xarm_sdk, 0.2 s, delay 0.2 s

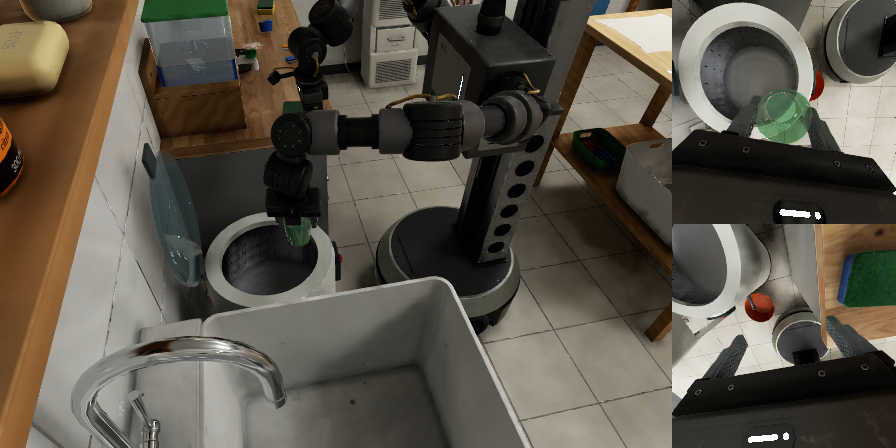R 525 52 376, 0 0 -100, 0 -100 0, 110. L 607 341 316, -7 -33 -94, -98 21 0, 62. Camera 665 1072 1050, -14 -69 -71, -98 20 -1
right.set_servo_cartesian([524.8, 52.4, 376.0, 179.9, 0.0, 0.0])
right.set_gripper_position(850)
left.set_servo_cartesian([606.9, 340.7, 316.3, -179.8, -19.6, -102.2])
left.set_gripper_position(480)

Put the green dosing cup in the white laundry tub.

right.set_servo_cartesian([524.8, 51.7, 376.3, 180.0, 0.0, 0.0])
left.set_servo_cartesian([598.4, 435.0, 384.8, -180.2, -19.5, -66.5])
left.set_gripper_position(456)
